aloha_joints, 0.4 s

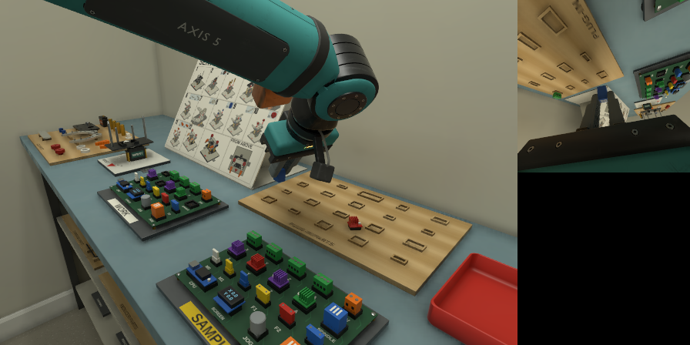R joints 24 4 108 43 69 -102, 697 -127 95, 33 55 -77, -87 49 -3, 15. Camera 216 -405 313, 77 52 -38, 56 -83 0
[0.417, 0.067, 1.882, 0.749, 1.198, -1.779, 0.13]

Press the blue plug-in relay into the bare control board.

[0.313, -0.035, 2.013, 0.764, 1.247, -1.839, 0.00]
